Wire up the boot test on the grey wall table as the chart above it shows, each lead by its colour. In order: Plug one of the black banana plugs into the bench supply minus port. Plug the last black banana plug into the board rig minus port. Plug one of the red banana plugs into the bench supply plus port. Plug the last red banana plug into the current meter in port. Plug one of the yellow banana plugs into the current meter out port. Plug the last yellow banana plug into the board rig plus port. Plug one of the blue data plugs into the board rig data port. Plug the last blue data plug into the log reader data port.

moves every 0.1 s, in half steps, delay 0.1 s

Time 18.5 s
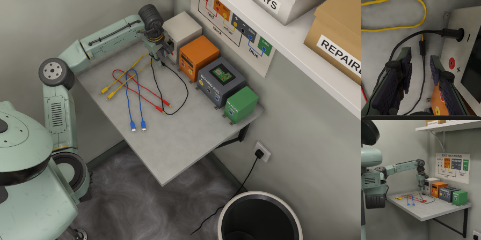C560 R489782488510598515569482571028e410740431

R508536506492506506500
R504530502496502502500e508508502
R502526500
R500520500
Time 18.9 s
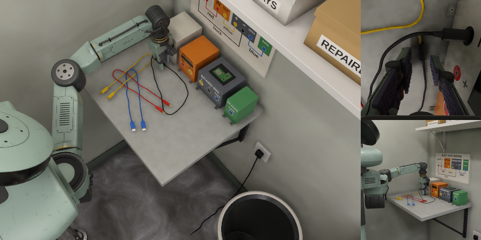C560 R492791489506600505573492568028e417744433

R500512500
R500506500
R500504500500500500472
hold
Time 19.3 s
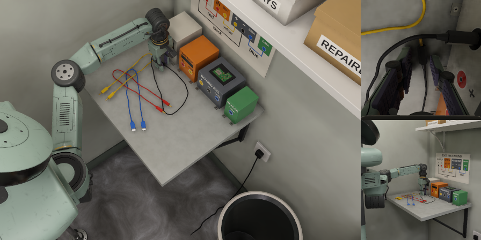C560 R492793489506600505573492568028e416745433

hold
hold
hold
hold
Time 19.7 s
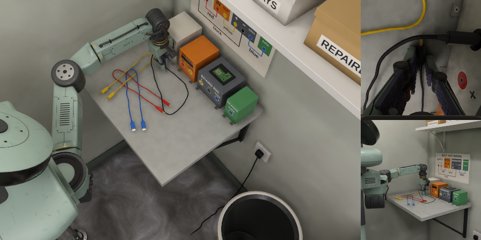C560 R492794489506600505573492568012e416745433

hold
hold
hold
hold
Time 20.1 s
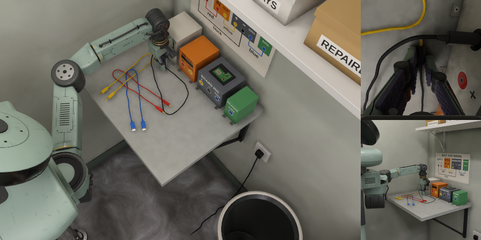C560 R492794489506600505573492568011e416745433

R500492500
R500480500
R500460500500502500500
R502446496500506500500
